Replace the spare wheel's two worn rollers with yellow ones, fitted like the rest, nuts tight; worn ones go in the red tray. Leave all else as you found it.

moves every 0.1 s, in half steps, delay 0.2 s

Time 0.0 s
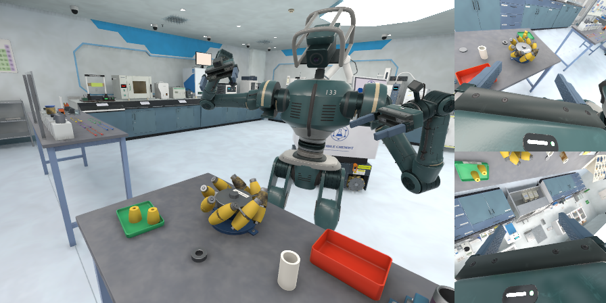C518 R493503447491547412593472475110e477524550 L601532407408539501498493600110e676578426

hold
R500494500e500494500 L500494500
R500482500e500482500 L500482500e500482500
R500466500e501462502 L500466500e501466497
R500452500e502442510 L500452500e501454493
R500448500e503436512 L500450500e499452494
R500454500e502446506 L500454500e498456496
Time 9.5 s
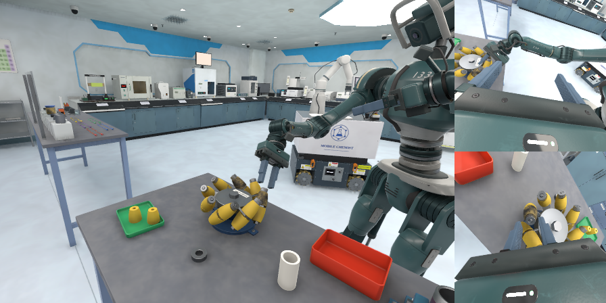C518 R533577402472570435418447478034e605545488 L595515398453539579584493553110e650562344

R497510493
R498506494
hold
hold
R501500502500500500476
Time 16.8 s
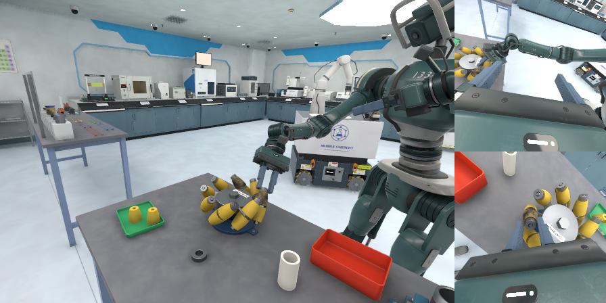C518 R532579399472570435408460496029e604544484 L595515398453539579584493553110e650562344

hold
hold
R500500500502494506500
R500500500513468529500
R500500500525438557500
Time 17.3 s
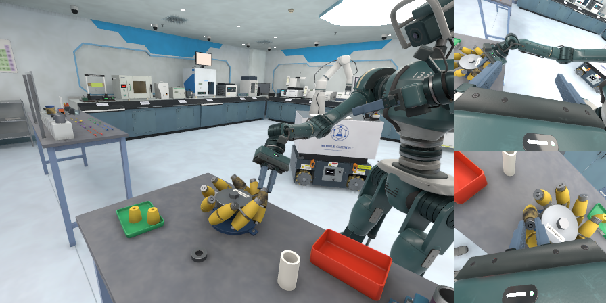C518 R532579399472570435409459496020e604544484 L595515398453539579584493553110e650562344

R500500500530426570500e494494507
R500500500531424572500
R500498500531422572500
R498498501532422573500
R498498501532422573500
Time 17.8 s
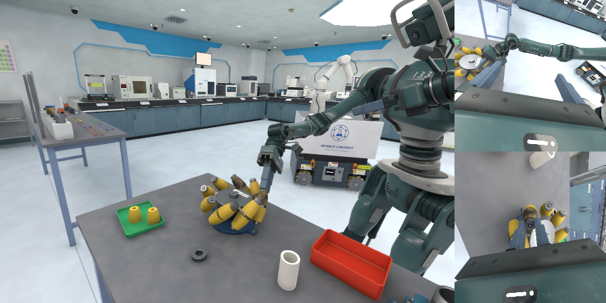C518 R532579399472570435462429440019e603542486 L595515398453539579584493553110e650562344

R498498501531424572500
R498498501529422572500
R499498498529424572500
R499498498530422574500
R499496498531422572500
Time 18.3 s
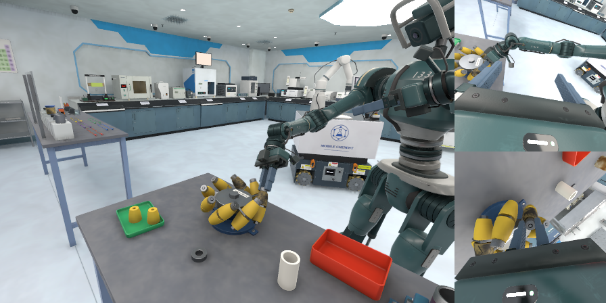C518 R532579399472571435557458430019e600538488 L595515398453539579584493553110e650562344

R499496498531424572500
R499496498529422572500
R499496498529422572500
R499496498530422574500
R499496498531422572500
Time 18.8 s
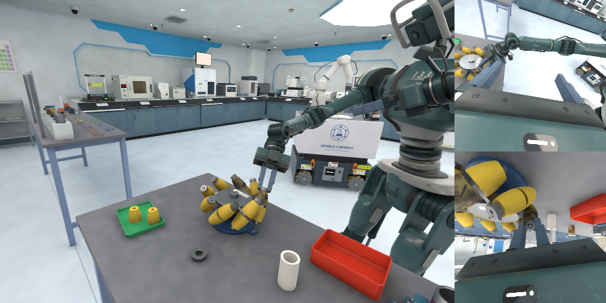C518 R532579400472571435595528489019e599535490 L595515398453539579584493553110e650562344

R499496498531422572500
R501496497530422574500
R502496499530422574500
R502496499531422572500
R502498499531422572500
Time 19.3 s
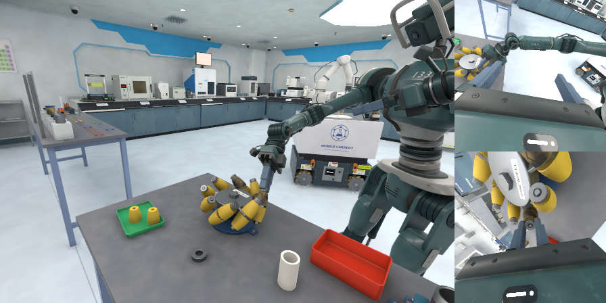C518 R532579400472571435539570560019e597533491 L595515398453539579584493553110e650562344

R502498499529422572500
R502498499529428566500
R500498500518454542500
hold
R500498500499498503500
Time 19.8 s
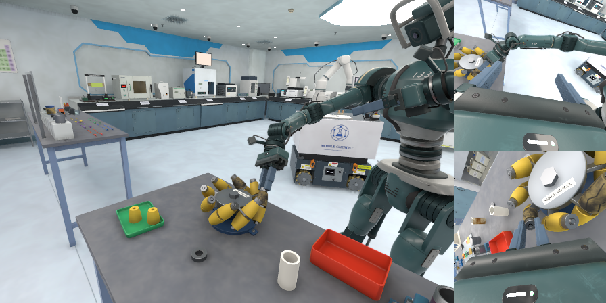C518 R532579399472571435450546573019e596531492 L595515398453539579584493553110e650562344

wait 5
R500496500
hold
hold
R500496500498500501510
hold
hold
hold
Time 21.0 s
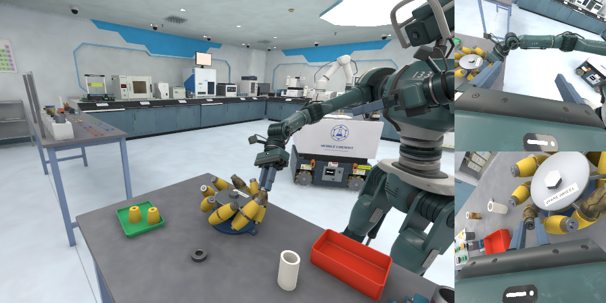C518 R532579399472571435446544572019e596531492 L595515398453539579584493553110e650562344

R501504502495510489500
R501502502488530472500e502510499
R500502500480550454500
R500502500474564439500
R500502500470574430500
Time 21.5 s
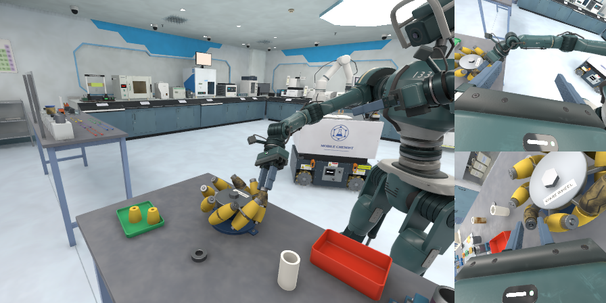C518 R532579400471570435458552574029e596531492 L595515398453539579584493553110e650562344

R501500502468578427500
R501500502469578428500
R500500500469578428500
R502500499466578427500
R502502499466578427500
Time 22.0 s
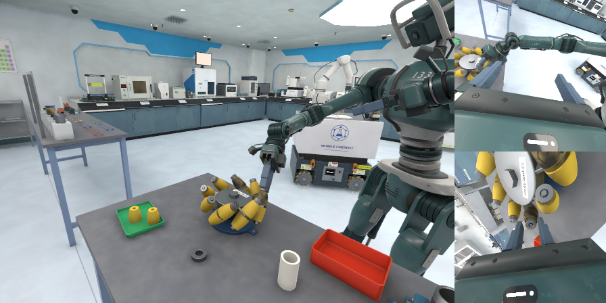C518 R532579400472570435547569554029e597533492 L595515398453539579584493553110e650562344

R500502500469578428500
R500500500469576428500
R500500500469578428500
R500500500469578428500
R502500499467578429500e508516492
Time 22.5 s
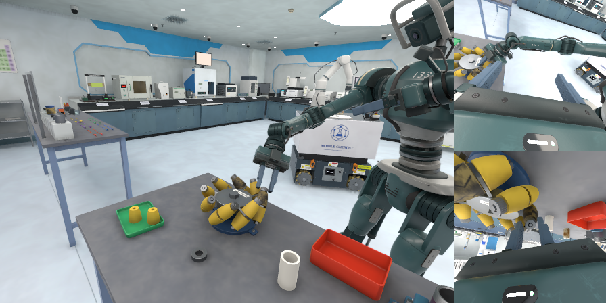C518 R532579400472570435596521482029e598535491 L595515398453539579584493553110e650562344

R500500500469576428500
R500500500469578428500
R500500500469578428500
R502500499466578427500
R500500500469576428500
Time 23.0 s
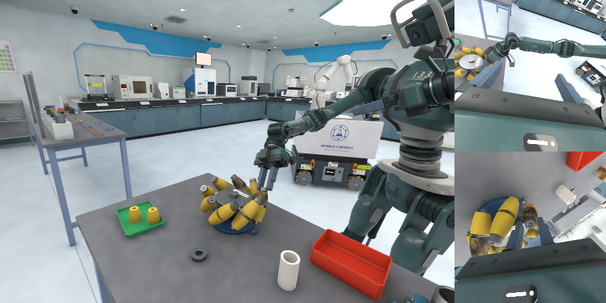C518 R532579400472570435549453427029e600539489 L595515398453539579584493553110e650562344

R500500500469576428500
R500500500469578428500
R500500500472572436500
R499500498476560445500
R499500498484540463500
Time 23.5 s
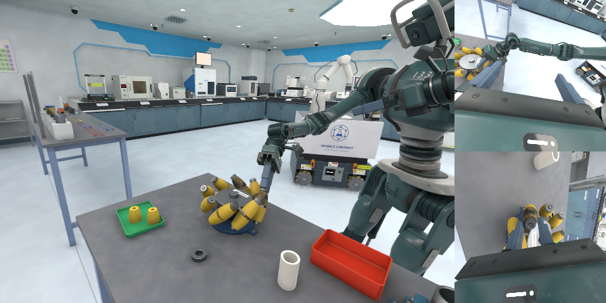C518 R532579400472570435454430445029e602542487 L595515398453539579584493553110e650562344

R500500500493518483500
hold
hold
R500500500500498500480
hold
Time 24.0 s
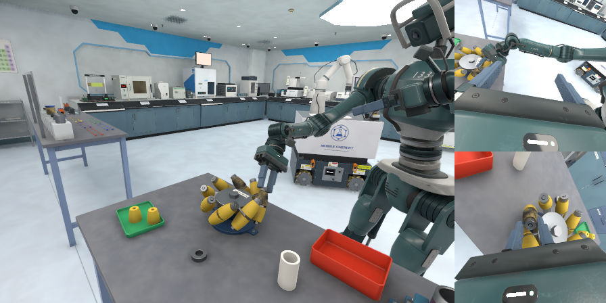C518 R532579399471570435422443473029e604543486 L595515398453539579584493553110e650562344

R500500500500500500500
hold
R500500500505490511500
R500500500513470529500e500502500
R500500500521448548500
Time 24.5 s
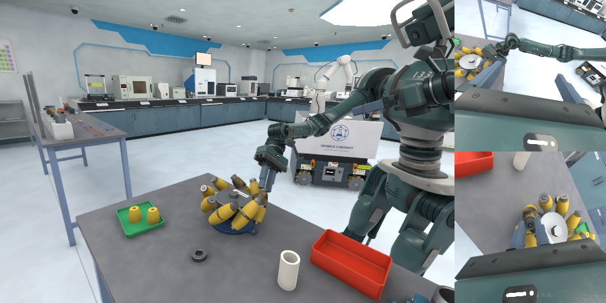C518 R532579399472570435422443473019e603543486 L595515398453539579584493553110e650562344

R500500500526434561500
R500500500530426570500
R500500500532422573500
R500498500531424572500
R500498500531424572500
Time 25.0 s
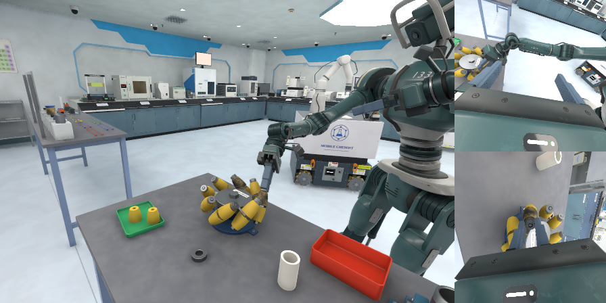C518 R532579400472570435478429433019e602541487 L595515398453539579584493553110e650562344

R500498500529422572500
R500498500530422574500
R500498500530422574500
R499498498531422572500
R499498498531422572500
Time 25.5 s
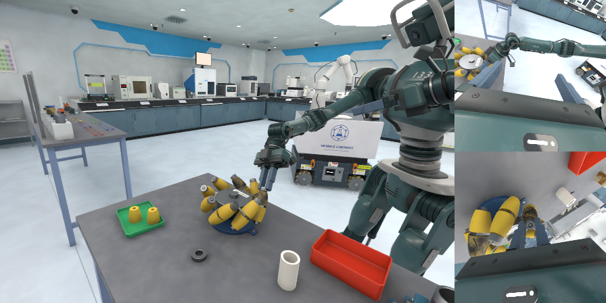C518 R532579400472570435569468435019e600538490 L595515398453539579584493553110e650562344

R499498498531422572500
R500498500531422572500
R500498500529422572500
R499498498532422573500
R501498497531422572500
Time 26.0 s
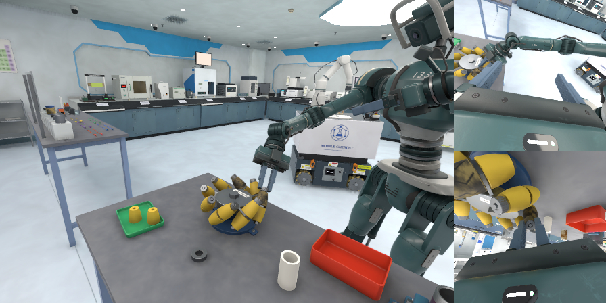C518 R532579400472571435592538501019e598535491 L595515398453539579584493553110e650562344

R502498499529422572500
R502498499529422572500
R502498499532422573500
R502498499531422572500
R502498499529428566500
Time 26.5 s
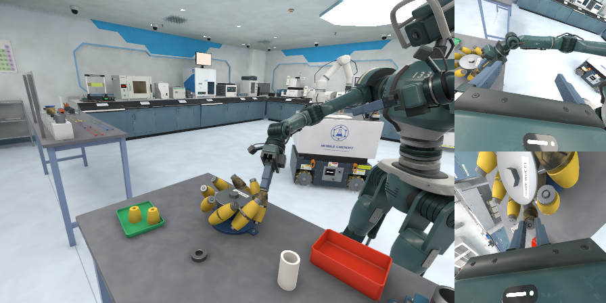C518 R532579400472571435524571566019e597532492 L595515398453539579584493553110e650562344

R502498499522440556500
R502498499514458538500
R500498500507482517500
hold
hold
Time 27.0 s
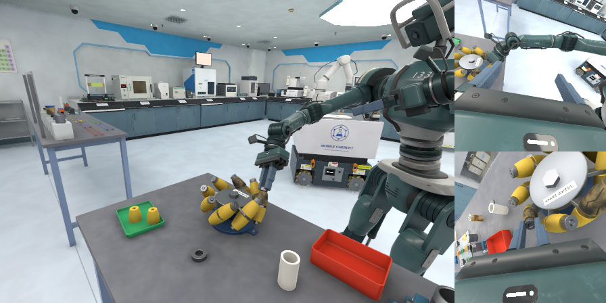C518 R532579400472570435447545572019e596530493 L595515398453539579584493553110e650562344

R500498500498500501510
hold
hold
hold
R500502500494516485500
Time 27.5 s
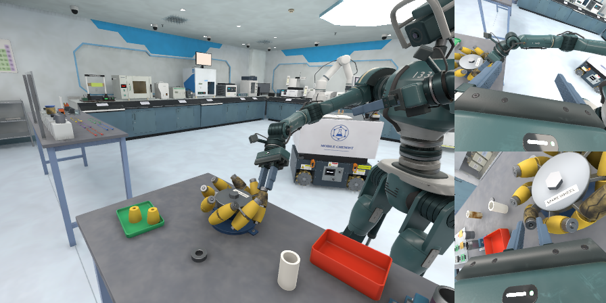C518 R532578400471570435445544571029e596530493 L595515398453539579584493553110e650562344

R500502500483544460500
R500500500474564439500
R500500500470574430500e507514495
R503502501469576428500
R501502502469576428500
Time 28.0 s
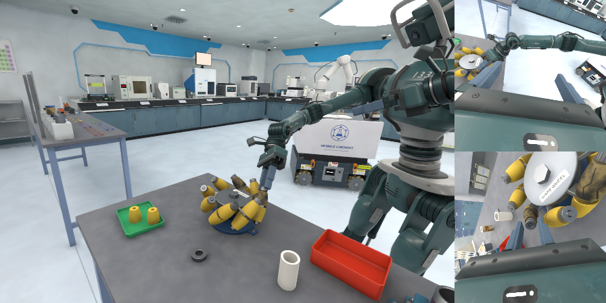C518 R532578400471570435480562576029e596531492 L595515398453539579584493553110e650562344

R498500501469578428500
R499500498466578427500
R502500499467578429500
R500500500469578428500
R500500500469576428500
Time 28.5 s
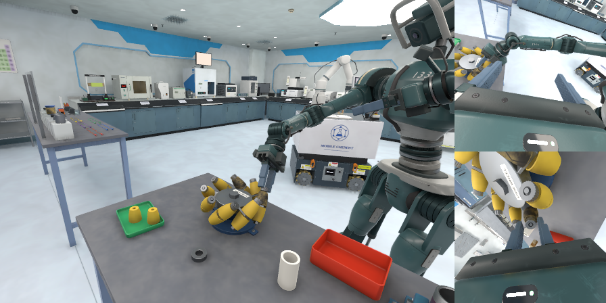C518 R532579400472570435563565542029e598534491 L595515398453539579584493553110e650562344

R500500500468578427500
R500500500469578428500
R500500500469578428500
R500500500467578429500
R500500500467578429500
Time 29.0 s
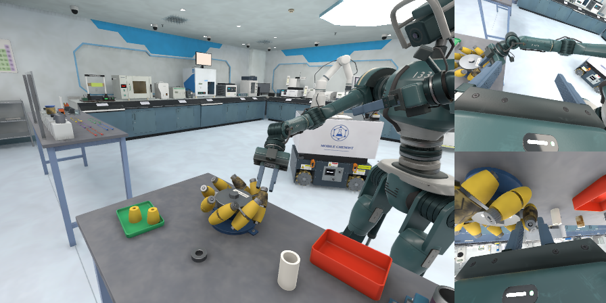C518 R532579400472570435592500460029e599536491 L595515398453539579584493553110e650562344

R500500500469576428500
R500500500469578428500
R500502500468578427500
R502500499468578427500
R500500500469578428500e512516488
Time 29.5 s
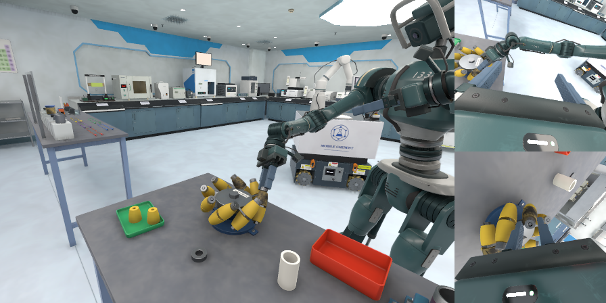C518 R532579400471570435522439424029e601539489 L595515398453539579584493553110e650562344

R500500500469578428500
R502502499470574430500
R500500500471572434500
R500500500478556449500
R500498500490526476500
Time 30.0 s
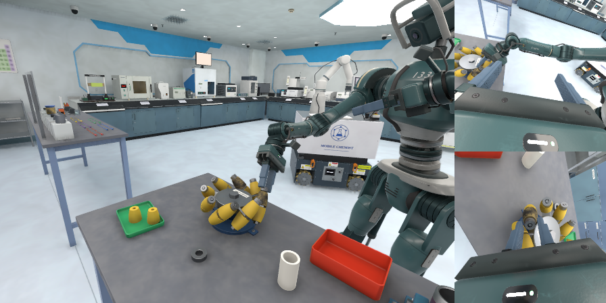C518 R532578400472570435431438463029e603543486 L595515398453539579584493553110e650562344

R500500500498506494500
hold
R500500500500500500480
hold
hold
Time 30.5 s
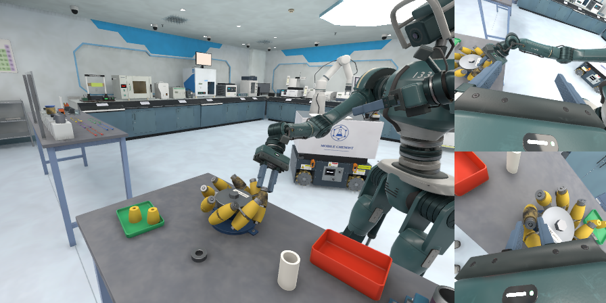C518 R532579400472570435412454489029e604544485 L595515398453539579584493553110e650562344

hold
R500500500506486513500
R500500500516460537500
R500500500525440557500
R500500500529428566500
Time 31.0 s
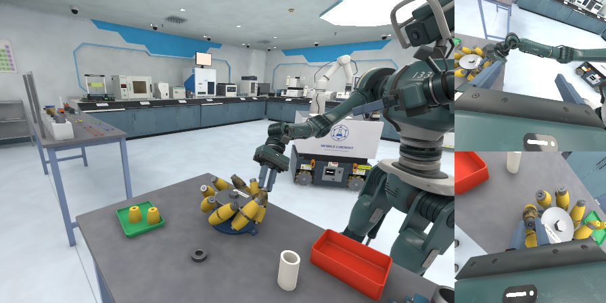C518 R532579400472570435414451485020e604544485 L595515398453539579584493553110e650562344

R500500500530424570500 L495502498498500501460
R500500500531424572500 L485506496494500501460
R500500500531424572500 L470514491488498498460
R500498500531422572500 L451524486480496498460
R500498500532422573500 L434532483471496499460
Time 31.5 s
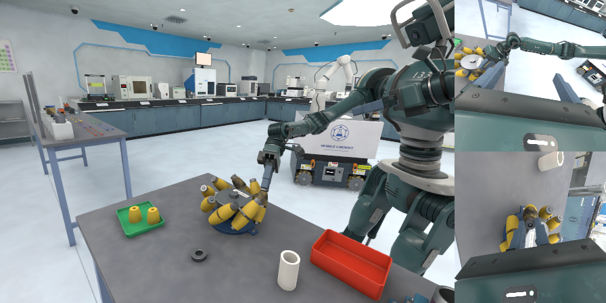C518 R532579400472571435483430431019e602540488 L594516397453541578584494553096e649561343

R500498500529424572500 L419538478467496499500
R499498498531422572500 L411540475464496498500e453460488
R499498498532420573500 L410540473463498496500e448460496
R499498498529422572500 L413540474463498496500e450460500
R499498498531422572500 L410542473462498497500e448460505
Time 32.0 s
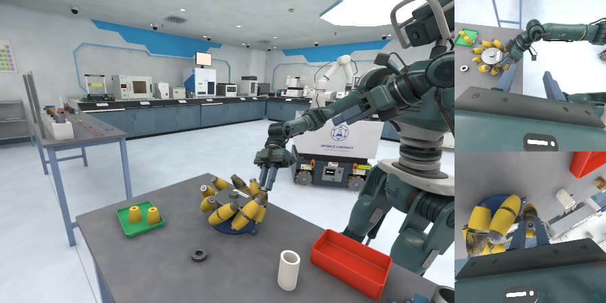C518 R532579400472571435573472438019e599537490 L575525393452561564583507556051e640552338

R499498498531422572500 L410542473462498497500
R499498498529422572500 L411540475463498494500
R499498498531422572500 L411540475465500494500
R499498498531422572500 L411540475465500494500
R501498497531422572500 L411540475463500494500
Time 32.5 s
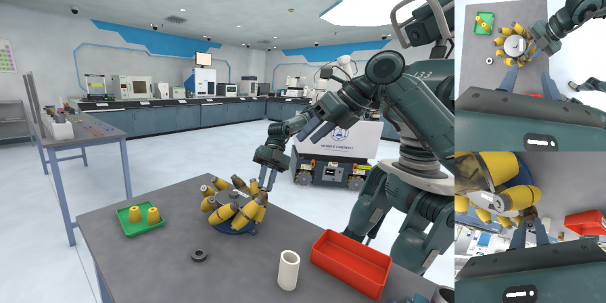C518 R532579400472570435590542506019e598534492 L551536386455581538583522551047e626541340

R501498497531424572500 L411538475464502492500
R502498499529422572500 L415536476466502491500
R502496499529422572500 L426530480471500493500
R503496501530426570500 L444522485476500495500
R503494501528432564500 L464514492484502498500
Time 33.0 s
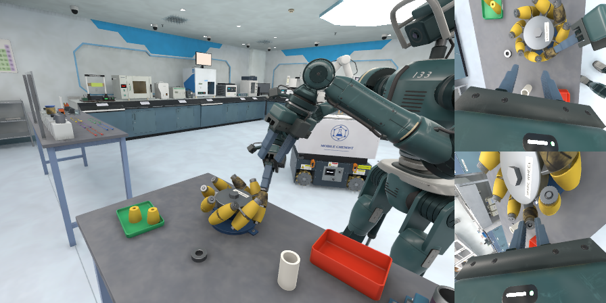C518 R532579400472571435519570568019e596532493 L527547379463592509586530540047e611529350

R503494503518450547500 L481508497491502499500
R503494503508476523500
hold
L501498502
hold
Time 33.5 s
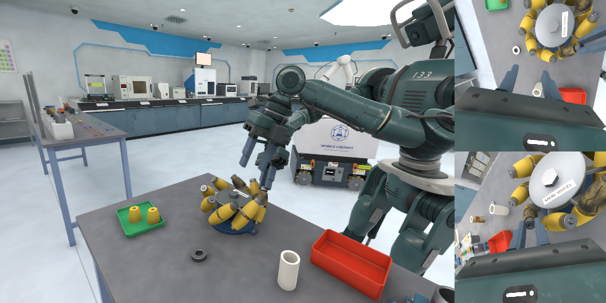C518 R532579400471570435451548573019e596530493 L518552377466594497588533535047e605523358

hold
hold
hold
L503496503
hold
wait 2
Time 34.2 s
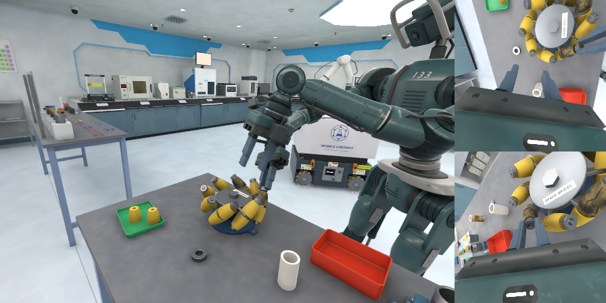C518 R532579400471570435451547573019e596530493 L518551377466594498588533535047e605523358

R502494504499500498510
L503498501
hold
hold
R500504500493518483500
R500502500480550454500
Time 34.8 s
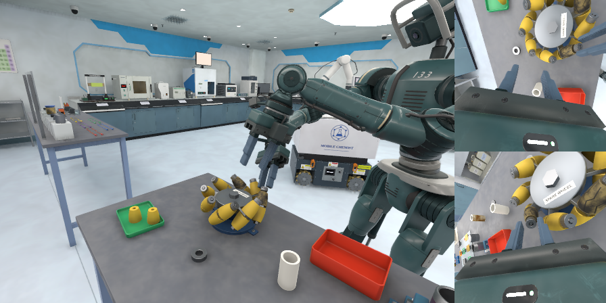C518 R532578400472570435451548573029e596530494 L518551377466594498588533535047e605523358

R500500500471570434500e507514497
R499500498467578429500
R499502498469578428500
R499502498469578428500
R500502500469578428500
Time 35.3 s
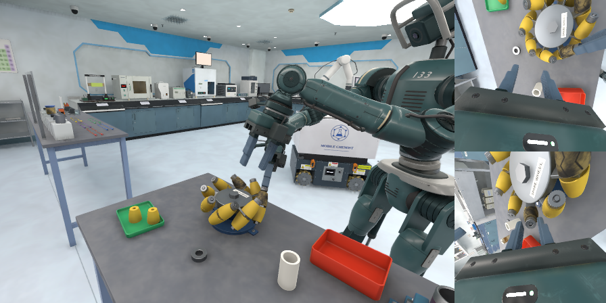C518 R532578400471570435521571567029e597532493 L518551377466594498588533535047e605523358

R500502500467578429500
R500502500467578429500
R499500498469578428500
R499500498475560443500
R500500500486528473500
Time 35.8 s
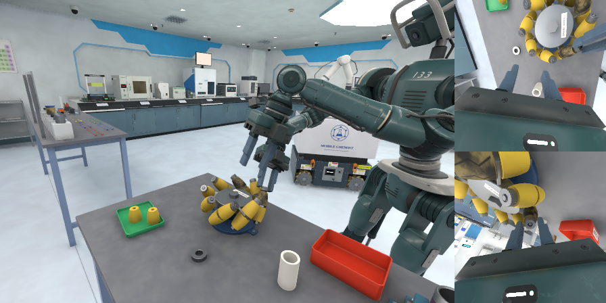C518 R532578400471570435591541504029e598535492 L518551377466594498588533535047e605523358

hold
hold
R500500500501500502480
hold
hold
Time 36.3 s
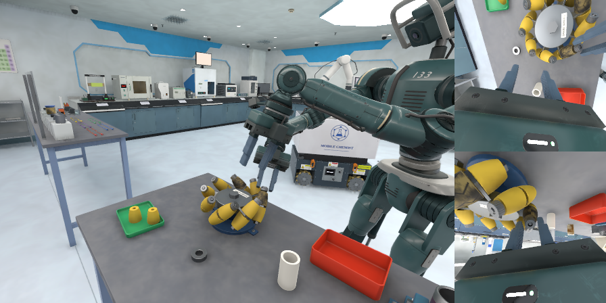C518 R532578400472570434596522482029e598536492 L518551377466594498588533535047e605523358

hold
R500500500503490507500
R500500500511474521500
R500500500520456541500
R500500500525438559500
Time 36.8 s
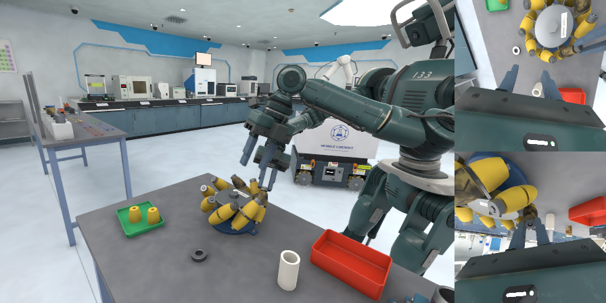C518 R532578400472570434595527488021e598536492 L518551377466594498588533535047e605523358

R500500500529426568500
R498500501531424572500
R498500501531422572500
R500500500534422573500
R500498500534422573500
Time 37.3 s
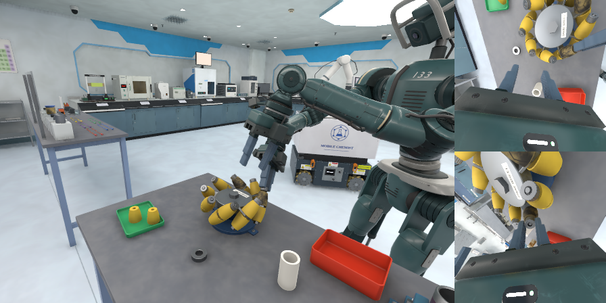C518 R532578400472570434553569550021e597533493 L518551377466594498588533535047e605523358

R500496500531422572500
R499496503527432562500
R501496502521448550500
R500496500512466534500
hold
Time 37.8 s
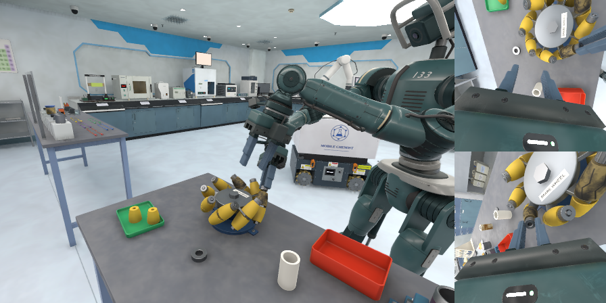C518 R533578400472571435463555575021e596531493 L518551377466594498588533535047e605523358

hold
R500498500500500500500
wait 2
R501496502
R502492506
R503486512
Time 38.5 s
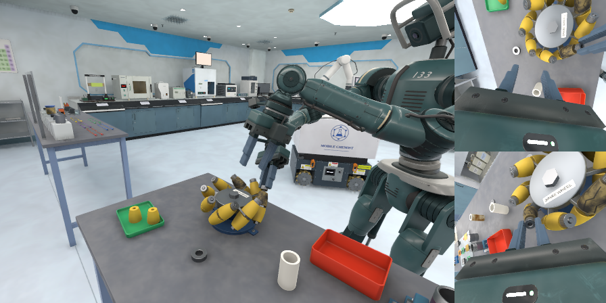C518 R533578401472570435450547573021e596530494 L518551377466594498588533535047e605523358

R502480521
R501476532498502496500
R494470546498506494500
R482466560496510491500
R471464569494512487500 L502502504
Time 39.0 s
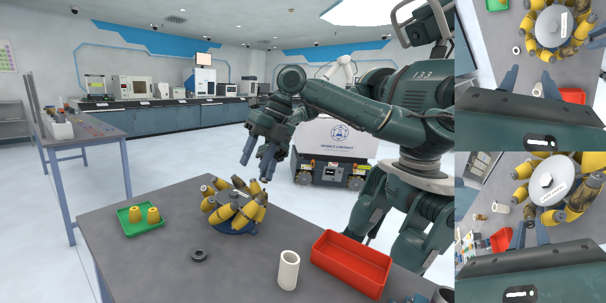C518 R533573407472570435452549573021e595529500 L518551377466594498588533535047e605523358

R465464576494514485500 L507506510496498502500e501514506
R462464578494516485500 L514516522493498503500
R459464581494516485500 L521526539490496507500
R459464581494516485500 L528532551487494510500e512530497
R459464581494516485500 L535540561483494512500e512526497
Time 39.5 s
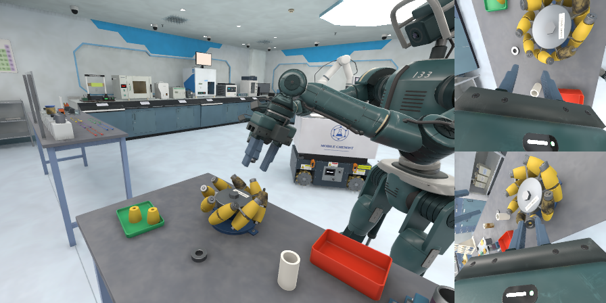C518 R524563427472570435468558575021e594525513 L520553381464593494586536535047e605526358

R463466575494514487500 L539544566479494511500e504508498
R467470564495514489500 L541548569479492511500e497496503
R475480548496510491500 L536544563481492512500e490488511
R483486531498506494500 L532542554485494511500e487488516
R490492517498504496500 L525536537488496507500e488490518
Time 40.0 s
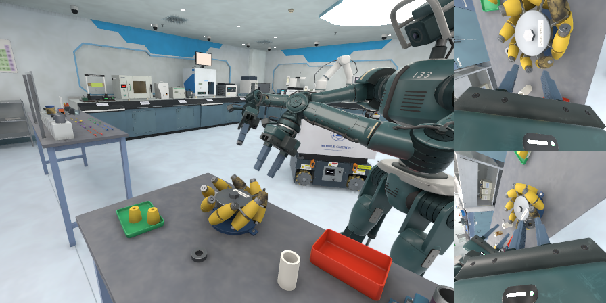C518 R514554446471570435486565575021e595520521 L530565398455586475579551533047e607530358

L514530522491498504500e493494514
R500500500 L506520508494498502500e495494509
L501512497e497492499
L498506496e498492496
hold
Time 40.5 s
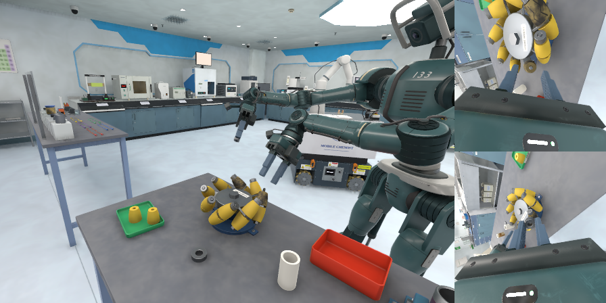C518 R512552450471570434489566575021e594519521 L535573406451580466575559530047e605528362

hold
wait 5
R500502500 L499502498
hold
hold
hold
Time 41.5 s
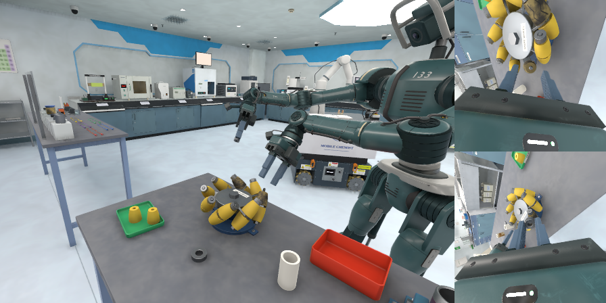C518 R512552450472570435489566575021e594519521 L535574405451580466575559530047e605527361

L499504498
L496508495
L493514490
L492520486
L491526484502502499500
L489528481
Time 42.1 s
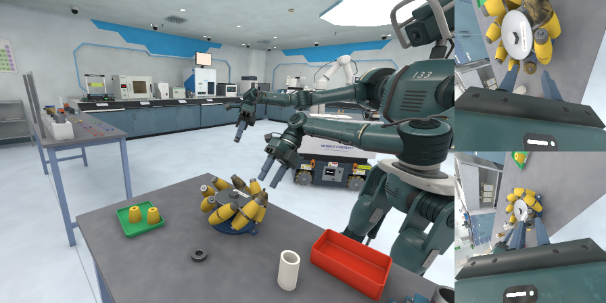C518 R512553450472570434489566575021e594519521 L534576403451580466575559530047e605527361

L489526479
L489524481
L493520483
L494516485
L496510491
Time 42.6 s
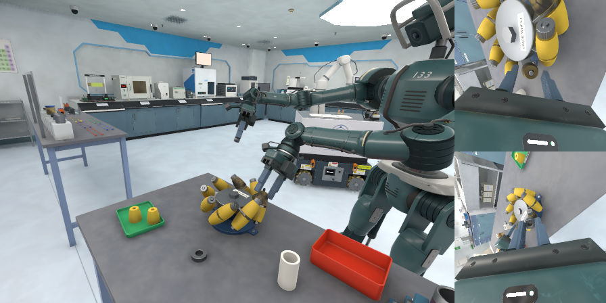C518 R512552450472570434489566575021e594519521 L531583398451581467576558530047e606530359

L498506494
hold
hold
L500500500500500500477
hold
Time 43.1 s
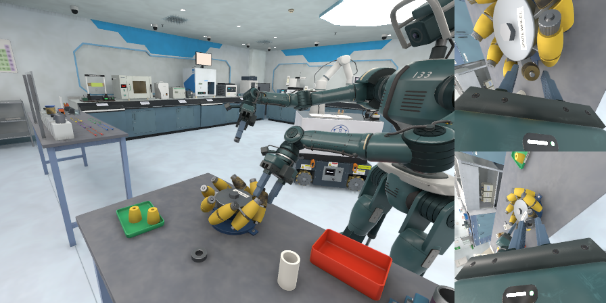C518 R512552450472570434489566575021e594519521 L530585396451581467576558530047e607530359

hold
hold
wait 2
L502496504
L504490509
L507480517
